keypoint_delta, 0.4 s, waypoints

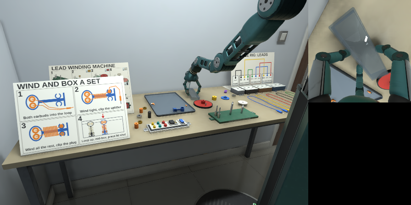R 263 446 1208, 0 100 0, 52 0 -85, 61, tips 0 -33 150, 45 26 152, -27 15 149. Base. Camera 468, 0 40 92, 100 -1 0

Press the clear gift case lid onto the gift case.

R500445496504498493495502523t500507498i469482492m511494496 B500500500
